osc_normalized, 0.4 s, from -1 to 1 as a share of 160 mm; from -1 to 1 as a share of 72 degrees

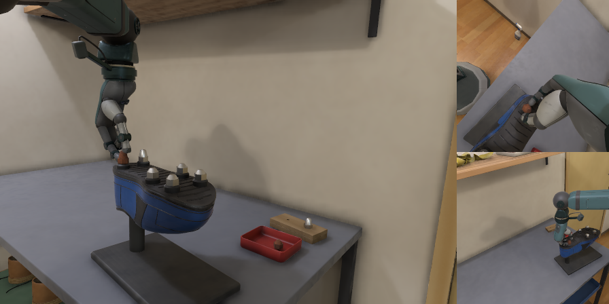R 345 431 216, 15 -58 -80, -19 78 -60, 11, tips 15 29 124, 15 65 125, 7 44 74. Base. Camera 209 -186 328, 51 84 -17, 86 -51 4

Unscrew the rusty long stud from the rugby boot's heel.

[0.003, -0.007, -0.014, -0.003, 0.006, 0.003, 1.00, 0.007, 0.020, -0.012, 0.006, -0.025, -0.011, 0.000, 0.000, -0.014, 0.000, 0.000, 0.000]
